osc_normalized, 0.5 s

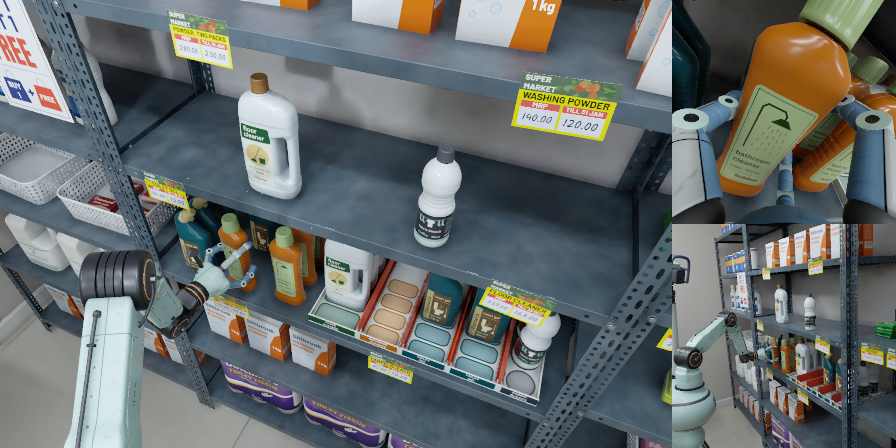R 654 213 135, 99 -16 0, -16 -99 -3, 92, tips 0 -57 147, 44 28 146, -45 29 146. Base. Camera -40 -375 1071, 66 30 -69, 41 -91 0

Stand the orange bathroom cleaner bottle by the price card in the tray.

[-0.001, 0.007, 0.075, -0.014, -0.004, -0.001, -0.06, 0.000, 0.083, -0.027, -0.003, -0.069, -0.002, 0.018, -0.063, -0.008, 0.000, 0.000, 0.000]
